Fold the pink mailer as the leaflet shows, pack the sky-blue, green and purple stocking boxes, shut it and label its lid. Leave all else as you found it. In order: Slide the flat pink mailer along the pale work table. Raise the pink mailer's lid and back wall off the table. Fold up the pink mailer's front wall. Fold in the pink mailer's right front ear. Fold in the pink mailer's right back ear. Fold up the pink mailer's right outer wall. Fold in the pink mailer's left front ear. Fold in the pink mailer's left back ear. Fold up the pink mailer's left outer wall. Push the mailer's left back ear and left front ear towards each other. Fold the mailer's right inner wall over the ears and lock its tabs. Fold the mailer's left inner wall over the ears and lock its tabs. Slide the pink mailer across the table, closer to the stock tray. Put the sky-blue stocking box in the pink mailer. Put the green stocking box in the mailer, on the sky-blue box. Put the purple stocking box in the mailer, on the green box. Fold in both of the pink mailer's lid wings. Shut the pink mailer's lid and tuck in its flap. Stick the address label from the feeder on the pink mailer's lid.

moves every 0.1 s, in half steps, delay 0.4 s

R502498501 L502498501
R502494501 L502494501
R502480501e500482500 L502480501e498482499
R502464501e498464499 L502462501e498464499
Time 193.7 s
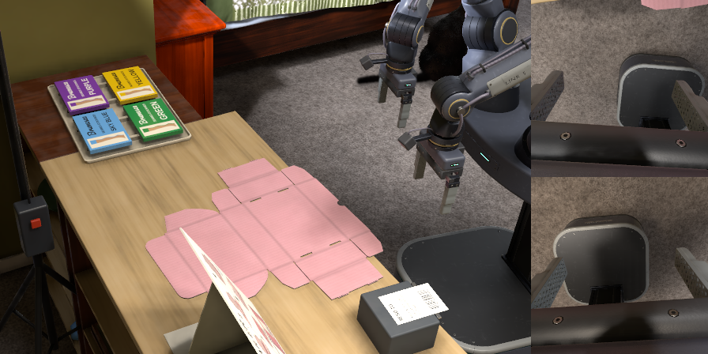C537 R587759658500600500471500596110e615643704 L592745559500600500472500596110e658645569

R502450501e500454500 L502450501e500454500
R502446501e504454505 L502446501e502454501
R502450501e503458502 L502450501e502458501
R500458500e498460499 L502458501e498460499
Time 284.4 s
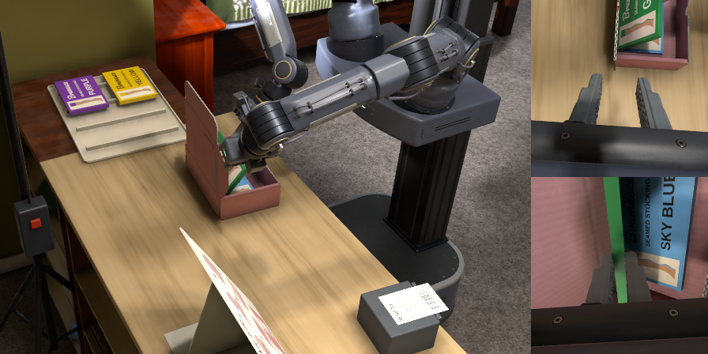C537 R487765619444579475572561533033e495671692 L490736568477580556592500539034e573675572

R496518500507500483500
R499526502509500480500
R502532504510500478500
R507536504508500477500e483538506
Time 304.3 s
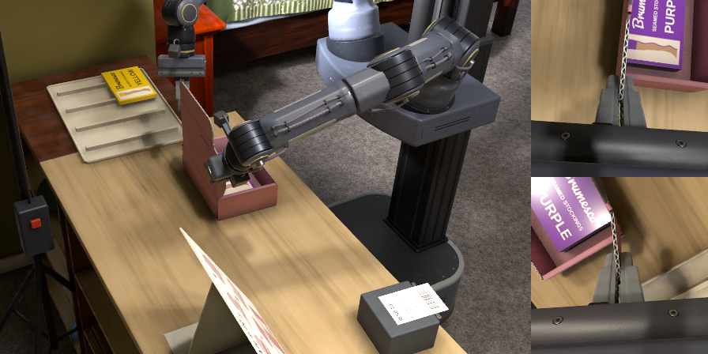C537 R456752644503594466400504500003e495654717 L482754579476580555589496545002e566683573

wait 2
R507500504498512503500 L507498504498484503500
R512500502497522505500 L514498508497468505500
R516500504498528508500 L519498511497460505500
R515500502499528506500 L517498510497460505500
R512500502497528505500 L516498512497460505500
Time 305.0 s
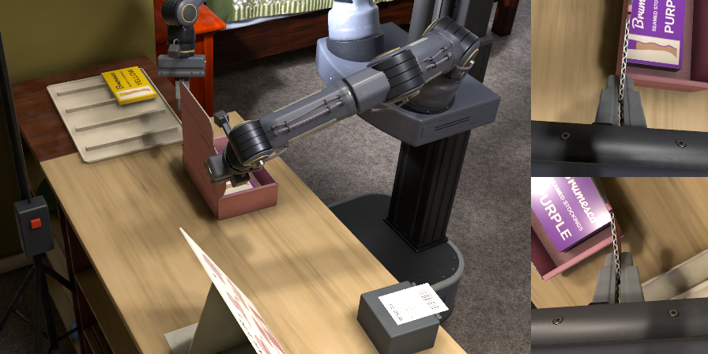C537 R456752644503594466400504501003e495653717 L482754579475580555589496545002e568681573

R512500502497528505500 L515498513497460505500
R513500501497528505500 L514498512497460505500
R513500501497526505500 L514500512499460506500
R513502501497526505500 L512500511499462506500
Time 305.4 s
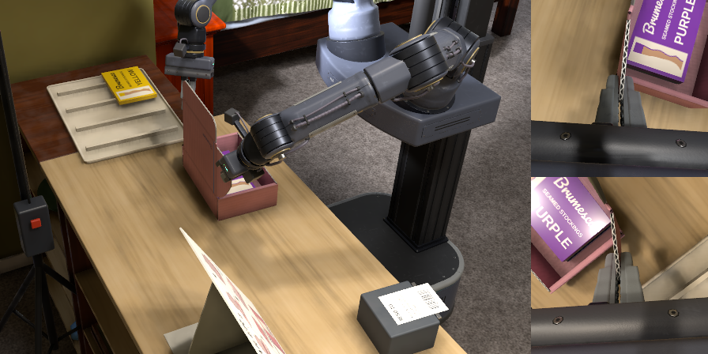C537 R459752644492593464402499520003e501647715 L485754581458580544573501568002e580670571

R513502501496526507500 L513500514498464508500
R514502499496526507500 L513502514500462509500
R516502500495526509500 L512502516500462509500
R515504502493526508500 L509502517499464511500
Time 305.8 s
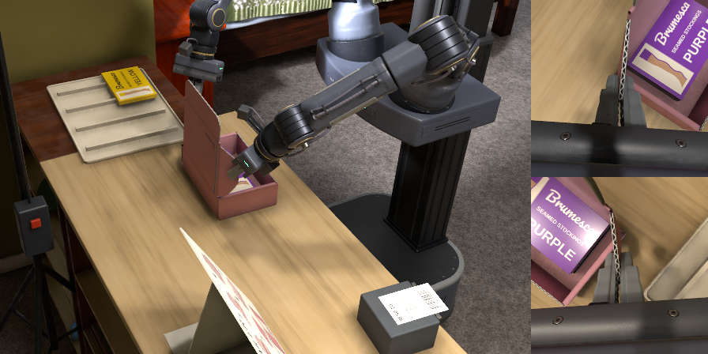C537 R462752644481592464408496539003e507643709 L488754584444578529551505586002e585662573

R513504501493526508500 L509504517500464512500
R514504499492526509500 L509504517502464513500
R514506499492526509500 L509504517501464514500
R514506499492526509500 L509506517501464514500
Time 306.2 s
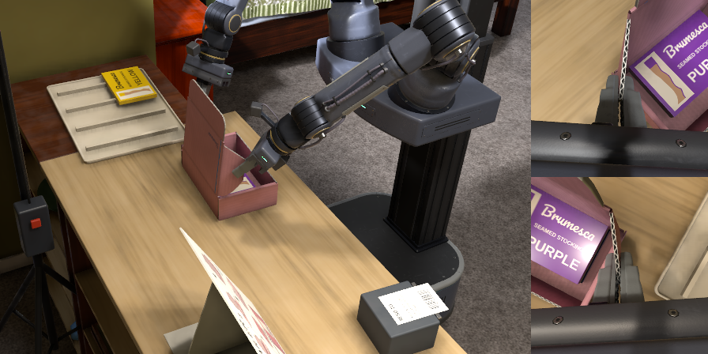C537 R465753644470589465417494556003e516639700 L490755586433574512525508596002e585656577

R514506499491524508500 L507506516503466515500
R516508500489526512500 L507508516503466520500
R517510498486530513500 L509510517502468522500
R519512499482532515500 L509510517501470523500
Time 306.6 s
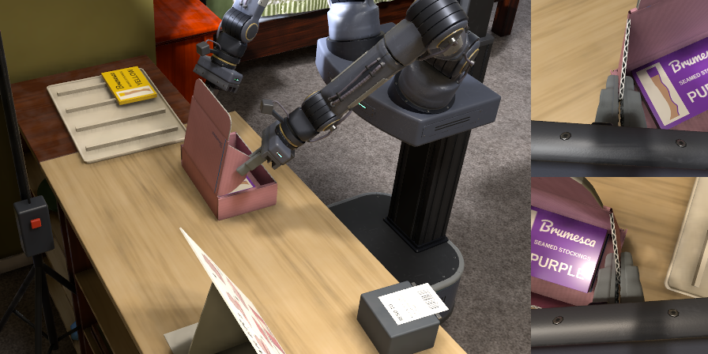C537 R467754644458584466430493571003e527639688 L492756589426567493498509600002e581655580

R519512499482528515500 L509512517501472526500
R518516501481524521500e560550435 L510516515499476530500
R519520504481518526500e554560437 L511520513496484532500
R517522507482510531500e551576435 L510524510492490535500
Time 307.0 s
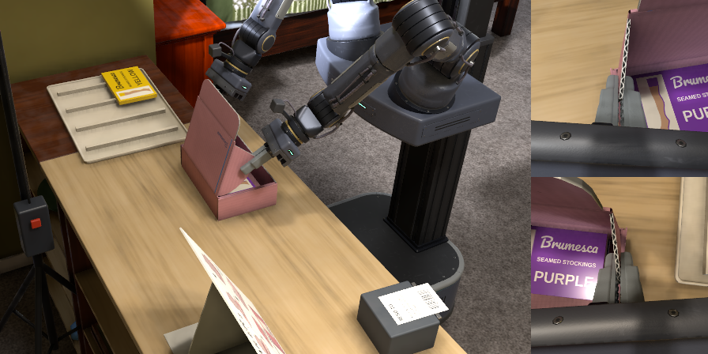C537 R471756643444577468446496584003e540644675 L493757593421556475473506596002e574663578

R516522509484504532500 L511524509488496533500
R509514508491502520500 L509516505491500520500
R502504504498500508500 L503506502496500507500
hold
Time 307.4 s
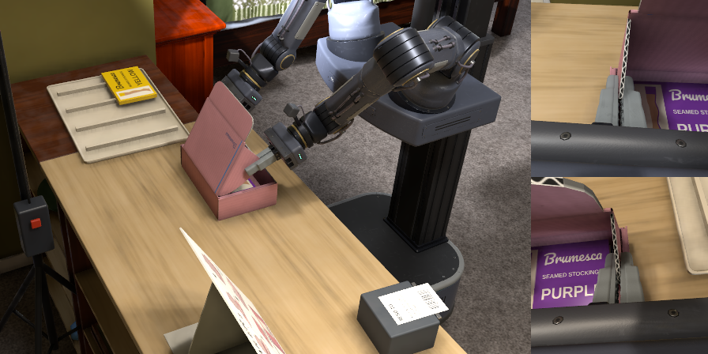C537 R474760643428561467460501591003e552655662 L495761595416537461458500591002e567681574

hold
R501498503500502500512
hold
hold
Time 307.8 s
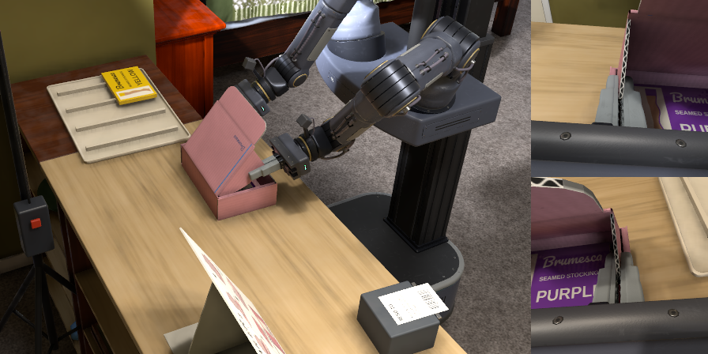C537 R476762644421550464459501591003e555663657 L497764596412524459458499591002e565690573

R502500501
hold
hold
hold
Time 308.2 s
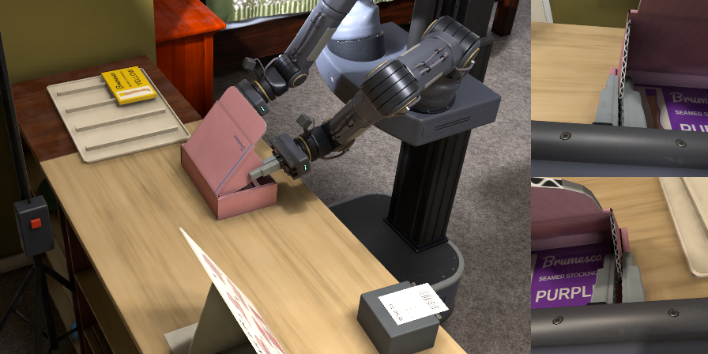C537 R476762644421550465460501592015e556663657 L497764596412524459458499591002e565690573

hold
R531480515500500500505
R558460528498502499509
R566448538498506496500
R552446541493510492514
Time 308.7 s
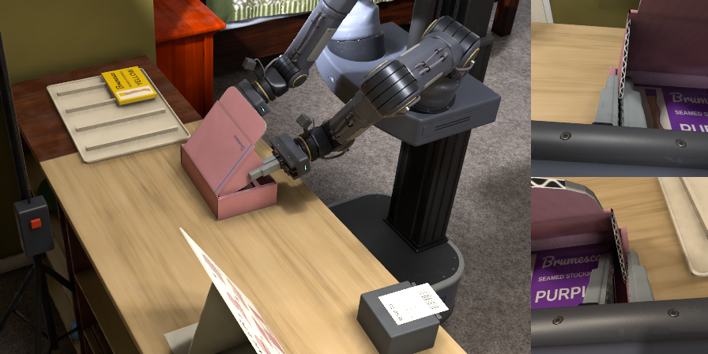C537 R476762644421550465460501592015e556663657 L497764596412524459458500591002e565690573

R533442547489518487500
R519440552485526482504
R513440554484528479500
R511440550484528479505
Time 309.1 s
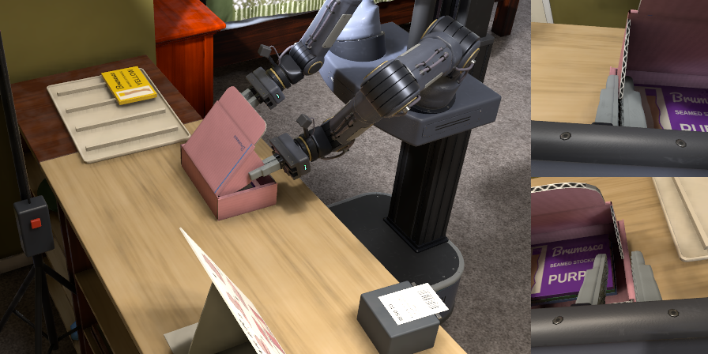C537 R488753650421552467463504593029e565651664 L497764596412524459458500591002e565690573

R505444535484528479500e542450572
R499448518484530479505
R490454497484530479500
R484460479484528479504
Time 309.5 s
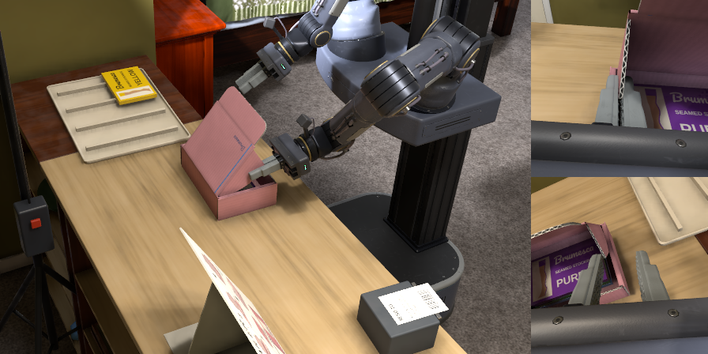C537 R491741661423559475483518597038e569635680 L497764596412524459458500591002e565690573

R482460467482526478500
R482458462482526478503
R484460468484528479500
R483462470484528479500
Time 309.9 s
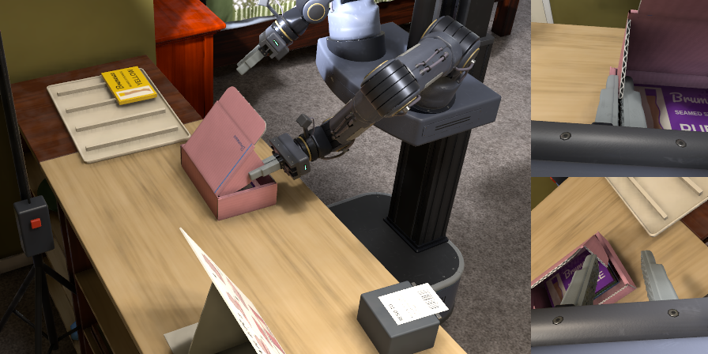C537 R489731661429568484507530595047e584635684 L497764596412524459458500591002e565690573

R485470466484528479500
R488478461484528479500
R494492450482528478500
R499504442482528478500
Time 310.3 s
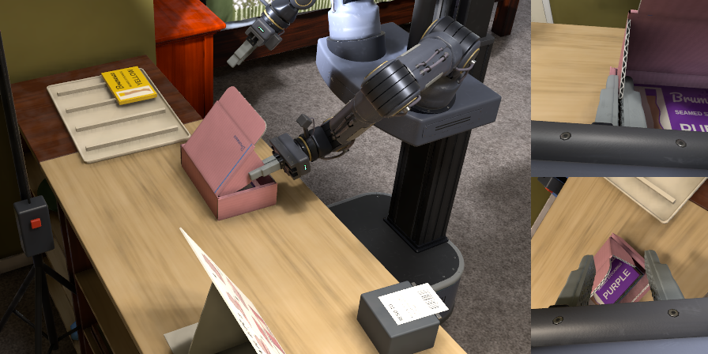C537 R485723653437577488530539587050e595651672 L497764596412524459458500591002e565690573

R500512436482528478500
R501512434482528478500
R503512435482528478500
R503512435482526478500
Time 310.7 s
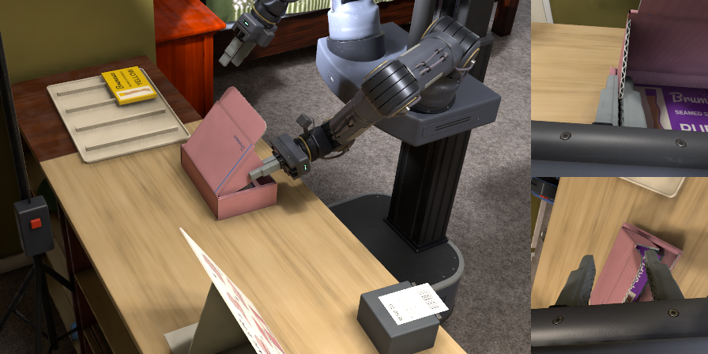C537 R483721643447584490553542574050e589656666 L497764596412524459458500591002e565690573

R504512433482528478500
R503514435483526481500e459522479
R509528440486522485500e471530479
R516542452490514490500e483532481
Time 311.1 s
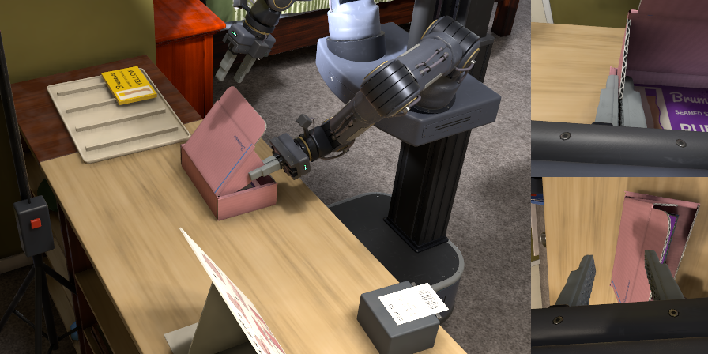C537 R484723628459591489573539556050e581660660 L497764596412524459458500591002e565690573

R523552467494508494500e501528487
R526550483e510524490
R529546498e522520494
R527540509e524516498
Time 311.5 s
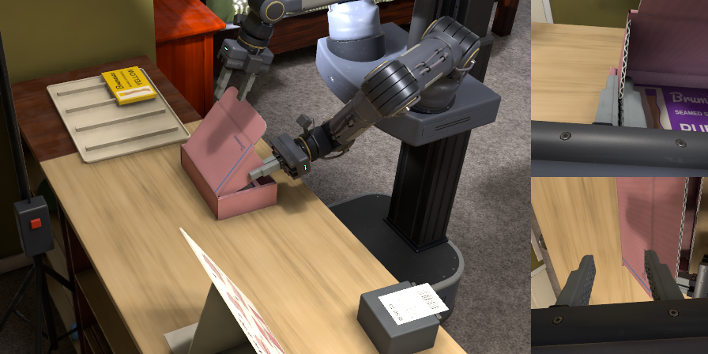C537 R486730615468594487585535540050e575666656 L497764596412524459458500591002e565690573

R522544510e515516497
R509552508e504522493
R496556502e491526488
R488548498e482524487
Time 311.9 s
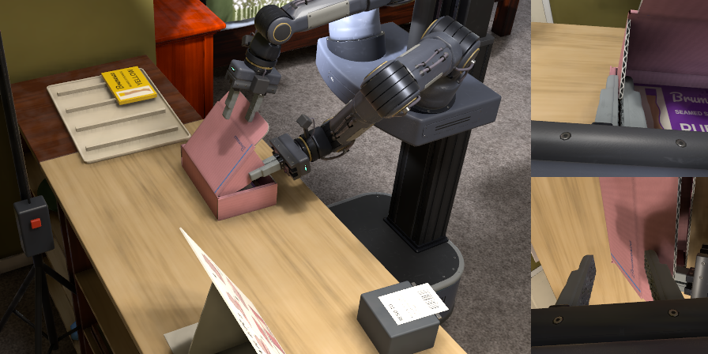C537 R491738614468594486586535538049e579670655 L497764596412524459458500591003e565690573

R496522502e492512493
R507498508e506500501
R507488508e508496502
L502496504
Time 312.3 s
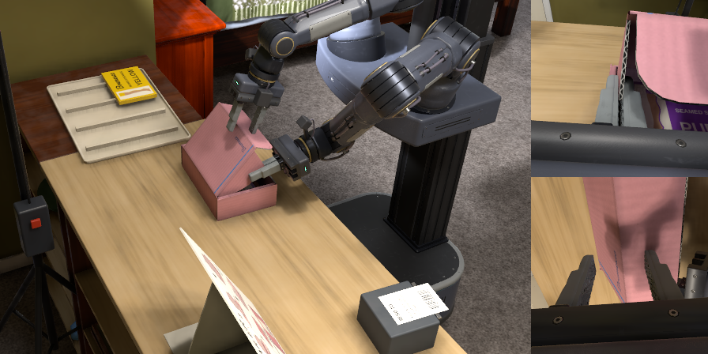C537 R491747613469594486586534538049e579674654 L497764596412524459458499591002e565690573

R501500503
hold
L502498504501500503512
hold
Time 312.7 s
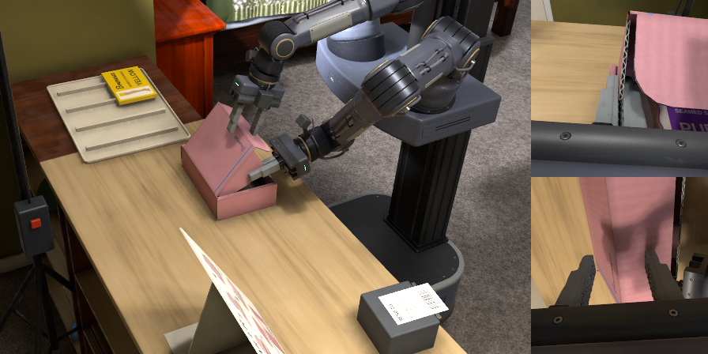C537 R492747614469594486586534538050e580673654 L497764596412525459458500591002e565689573

hold
R498500503 L501496503
hold
hold
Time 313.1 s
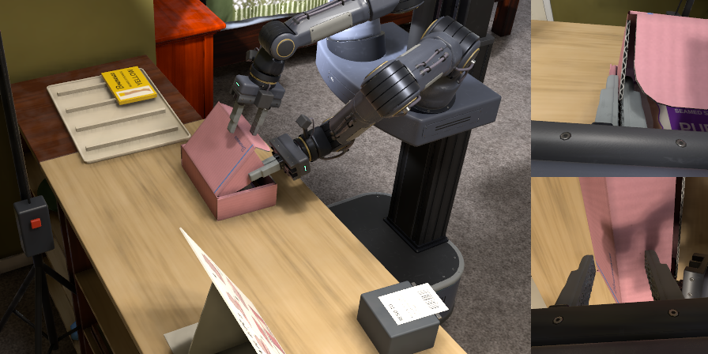C537 R492747614469594486586534538050e580673654 L497764596412525459457499590002e565690573

hold
hold
L534490517500500500496e511504493
L566482530498502499494
L570482526499510497500
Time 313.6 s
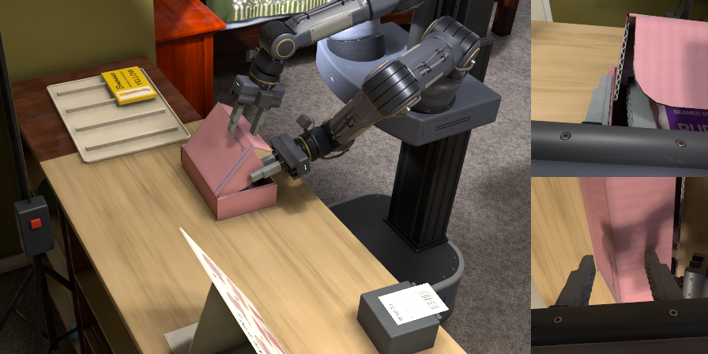C537 R492747614469594486586534538050e580673654 L497764596412524459458499591014e565690573

L550490510500520496497
L529500493501530494500
L516504484500536491497
L510508478499538490500
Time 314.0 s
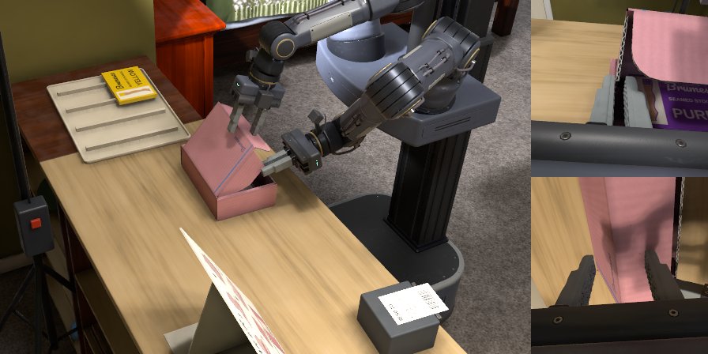C537 R492747614469594486586534538050e580673654 L508761600410525463462499593002e568689571

L504510477500540488500
L480514482501540489500
L458518485501540489500
L448524494500534491500
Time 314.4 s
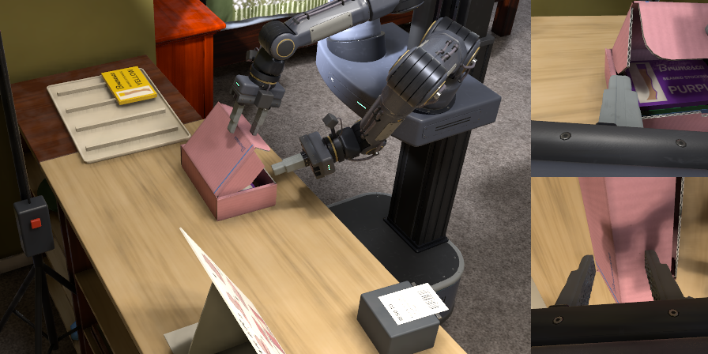C537 R492747614469594486586534538050e580673654 L511763597406531487486501599000e578677569

L450526499499530493500
L468528505498518495500
L488526505
L501516507
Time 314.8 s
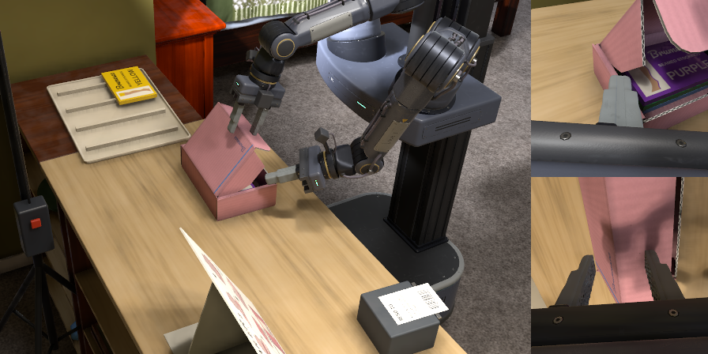C537 R492747614469594486586534538050e580673654 L504766593408537510511500599000e582672569

L501506503500500500500
hold
hold
R501518503500498500500
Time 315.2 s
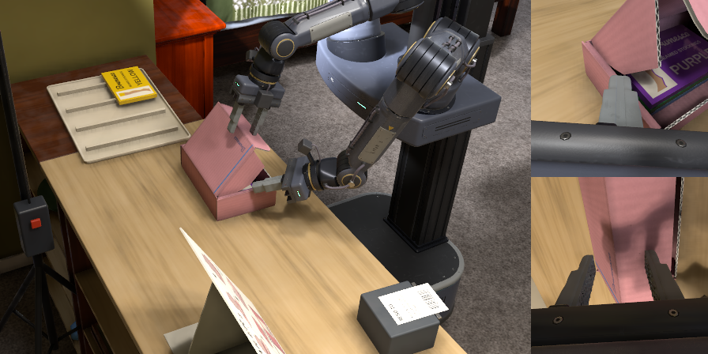C537 R492747614469594486586534538050e580673654 L500771594409539517518501598000e579676569

R504534505500496500500
R503542506
R503544506
R503546506
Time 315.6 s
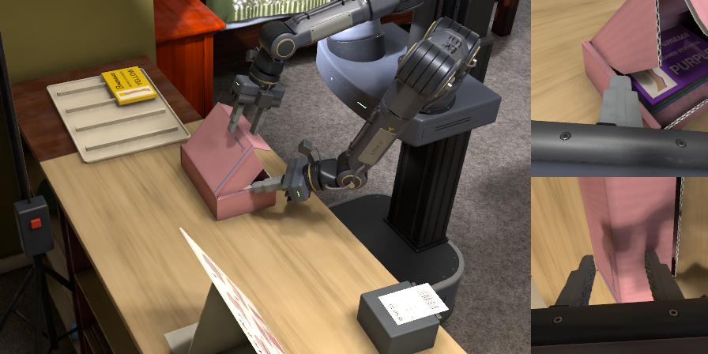C537 R493748614469594486586534539050e580673654 L500771594409538517519500598000e579676569

R503544506e502526492
R508552507e500528491
R502546505500500500508e499524493
R502544505e497522494
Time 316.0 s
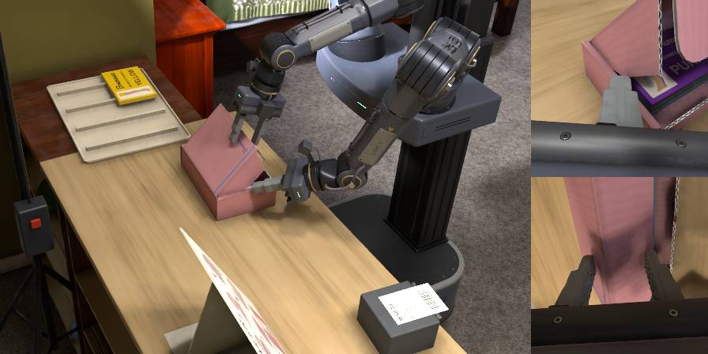C537 R493755615469594485585535539051e580676653 L500771594409538517519500598000e579676569

R505542507501500498523
R507526508505500491500
R511512509507500483517
R513504510510500478500
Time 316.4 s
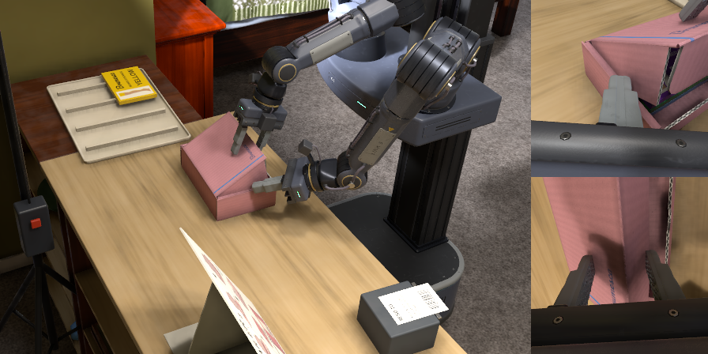C537 R495765615469594485585534540059e580681652 L500771594409538517519500598000e579676569

R512498507509500480500
R509500508506500485500
hold
R502500504
